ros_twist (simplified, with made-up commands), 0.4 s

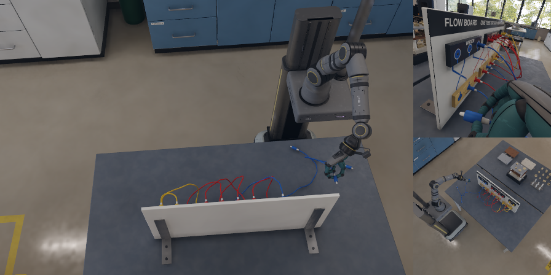R 582 -55 194, 57 3 -82, 2 -100 -2, 4, tips 14 25 91, 15 45 93, 5 38 54. Base. Camera 1235 -551 1574, -54 0 -84, 6 100 -3

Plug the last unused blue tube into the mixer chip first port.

twist: {linear: {x: 0.070, y: -0.137, z: -0.167}, angular: {x: -0.02, y: -0.15, z: -0.07}}
gripper: {position: 0.000}
thumb: {thumb_x: 0.000, thumb_y: 0.000, thumb_z: 0.000}
index: {index_x: 0.000, index_y: 0.000, index_z: 0.000}
middle: {middle_x: 0.000, middle_y: 0.000, middle_z: 0.000}
cmd_vel: {linear: {x: 0.000, y: 0.000}, angular: {z: 0.000}}
